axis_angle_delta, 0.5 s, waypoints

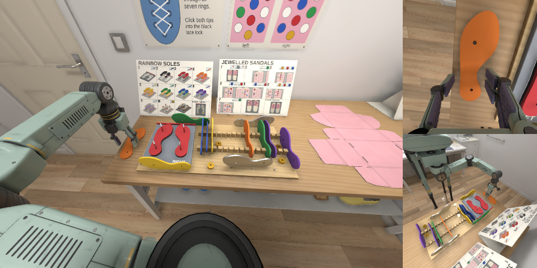R 630 368 34, 0 0 -100, 12 -99 0, 64. Base. Head 3 45. Camera 237 4 496, 71 4 -71, 5 -100 0

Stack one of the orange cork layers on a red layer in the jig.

position: 0.2 -0.2 -1.4; rotation: 0.00 0.01 -1.00 2.5
base: 0.0 0.0 0.0
head: -0.5 0.0
